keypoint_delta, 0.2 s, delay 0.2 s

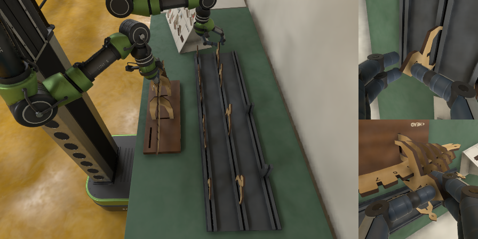R -123 613 678, 14 83 53, -9 -52 85, 0, tips 0 11 132, 12 23 151, -12 23 151. L 131 681 947, 50 86 1, -86 50 -1, 13, tips 0 -1 140, 12 -32 147, -12 -29 147. Base. Camera 810, -5 80 59, 100 7 0

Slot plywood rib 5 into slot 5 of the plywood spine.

R500510500t500507495i500488497m500489497 L500513500496502500504498500t500500500i500500500m500500501 B500500500
